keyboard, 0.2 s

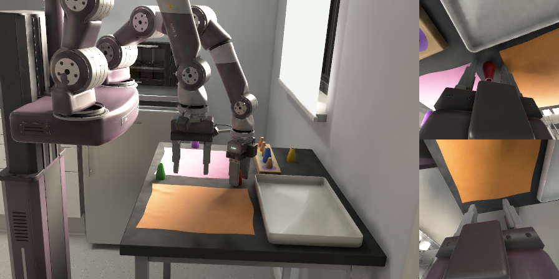R -26 368 921, 0 100 0, 100 0 -2, 59. L 112 492 1166, 0 100 0, -52 0 -86, 54. Base. Camera 1373, 1 31 95, 100 -5 0

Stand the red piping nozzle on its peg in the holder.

L> a1 f2
